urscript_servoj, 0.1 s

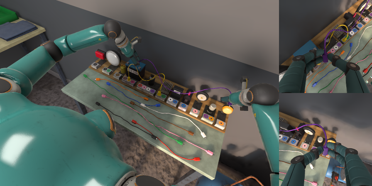R joints 47 77 -22 101 -111 72 -84, 570 -400 219, 59 5 -81, 35 -92 20, 7, tips 0 -13 144, 12 11 145, -12 12 146. L joints 74 46 -41 98 -113 83 -78, 572 90 219, 41 -30 -86, -70 -71 -8, 8, tips 0 13 144, 12 -12 145, -12 -13 146. Torso joints 476. Base. Camera 12 -221 729, 57 29 -77, 50 -86 5
servoj([0.8203, 1.3381, -0.3842, 1.7584, -1.9367, 1.2535, -1.4645]) # right
rq_move(240) # right
set_thumb([0.000, -0.013, 0.144]) # right
set_index([0.012, 0.011, 0.145]) # right
set_middle([-0.012, 0.012, 0.146]) # right
servoj([1.2855, 0.8023, -0.7217, 1.7103, -1.9791, 1.4510, -1.3541]) # left
rq_move(238) # left
set_thumb([0.000, 0.013, 0.144]) # left
set_index([0.012, -0.012, 0.145]) # left
set_middle([-0.012, -0.013, 0.146]) # left
set_torso([0.476])
set_base([0.000, 0.000, 0.0000])

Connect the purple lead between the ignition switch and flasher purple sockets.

servoj([0.7637, 1.3226, -0.3258, 1.7614, -1.9715, 1.2087, -1.3434]) # right
rq_move(255) # right
set_thumb([0.000, -0.006, 0.141]) # right
set_index([0.012, 0.006, 0.144]) # right
set_middle([-0.012, 0.007, 0.144]) # right
servoj([1.2993, 0.7445, -0.7426, 1.6953, -2.0385, 1.4045, -1.3162]) # left
rq_move(255) # left
set_thumb([0.000, 0.008, 0.143]) # left
set_index([0.012, -0.009, 0.144]) # left
set_middle([-0.012, -0.008, 0.144]) # left
